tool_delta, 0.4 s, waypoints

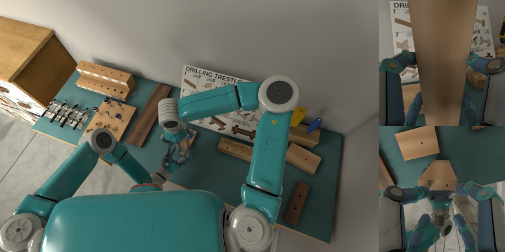R -92 759 314, 0 100 3, 15 3 -99, 54, tips 0 -32 121, 35 0 123, 0 35 123, -35 0 123. L -86 903 337, 58 0 81, 57 -71 -42, 79, tips 0 47 123, 45 0 122, 0 -45 123, -47 0 123. Base. Camera 1025, -6 90 44, 100 7 0

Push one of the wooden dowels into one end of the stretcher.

R502504517496501500507t500493504i500500500m500500500r500500500 L500501501500500501485t500457484i441496461m507560461r554495473 B500500500
